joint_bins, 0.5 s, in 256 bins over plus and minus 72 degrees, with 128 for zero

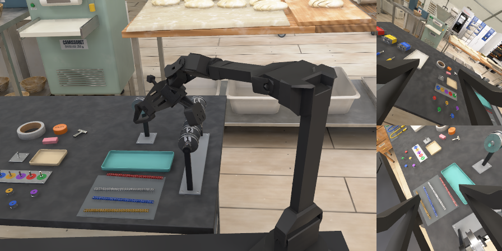R joints 36 -2 104 31 45 136, 387 -140 1049, 25 63 -74, 91 -42 -5, 66. L joints -98 -74 151 80 102 115, 256 485 1123, 98 -3 -21, 2 -97 25, 66. Camera -494 -313 1525, 86 6 -50, 3 -100 -7

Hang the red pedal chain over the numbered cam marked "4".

140 158 105 114 127 133 255 128 128 128 128 128 128 255
